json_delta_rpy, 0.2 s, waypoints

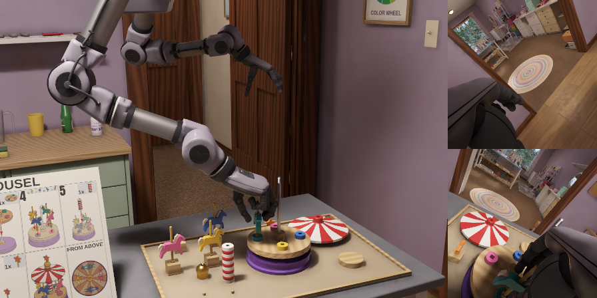R 263 -286 124, 14 6 -99, 99 2 14, 25, tips 15 27 124, 22 67 125, 5 67 125, -11 41 63, -27 37 58. L 359 351 311, 7 0 -100, -100 -2 -7, 96, tips 15 12 123, 26 -105 124, 5 -106 125, -16 -106 122, -40 -102 103. Base. Camera 139 -1402 612, 4 96 -28, 100 -5 -2

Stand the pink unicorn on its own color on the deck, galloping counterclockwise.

{"right": {"position": {"x": -2.3, "y": 0.5, "z": 12.1}, "rotation": {"roll": 0.0, "pitch": -0.4, "yaw": 0.0}, "grip": 0.36, "thumb": {"thumb_x": 0.0, "thumb_y": -4.8, "thumb_z": 0.0}, "index": {"index_x": 1.0, "index_y": 5.5, "index_z": 0.0}, "middle": {"middle_x": 0.0, "middle_y": 5.4, "middle_z": 0.0}, "ring": {"ring_x": 0.0, "ring_y": -1.0, "ring_z": 3.0}, "little": {"little_x": -0.3, "little_y": 0.2, "little_z": 1.2}}, "left": {"position": {"x": -0.2, "y": 0.0, "z": 0.3}, "rotation": {"roll": -0.1, "pitch": 0.7, "yaw": 0.1}}, "base": {"forward": 0.1, "left": -0.1, "turn_left": 0.1}}
